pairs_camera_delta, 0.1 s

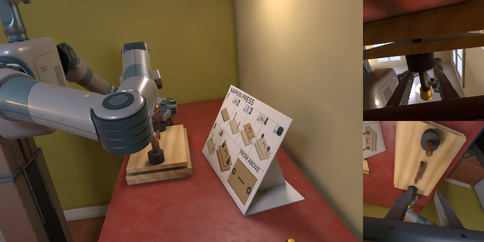R -130 -43 1030, 1 57 82, -97 22 -14, 55. L -108 -12 1291, -15 28 -95, 98 -7 -18, 50. Base. Camera 565, -14 -92 -36

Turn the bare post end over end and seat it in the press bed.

R: position x=+8 y=+26 z=-49 rotation rx=+9.5 ry=+2.5 rz=+2.5 | L: position x=+0 y=+0 z=+0 | base forward=+0 left=+0 turn_left=+0.0
